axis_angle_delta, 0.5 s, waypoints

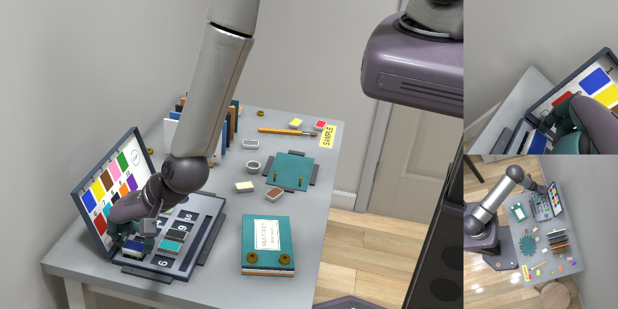R 474 365 36, 2 -13 -99, 99 17 0, 24, tips 15 19 125, 15 73 125, 7 44 68, -10 41 61, -22 40 55. Base. Camera 27 931 705, 34 -77 -54, -90 -43 4

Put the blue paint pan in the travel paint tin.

position: 0.0 0.1 -0.8; rotation: 0.02 1.00 0.00 0.5; gripper: 0.9; thumb: 0.0 0.5 0.0; index: 0.0 -0.4 0.0; middle: 0.0 0.0 0.1; ring: 0.0 0.0 0.1; little: 0.0 0.0 0.0
base: 0.0 0.0 0.0
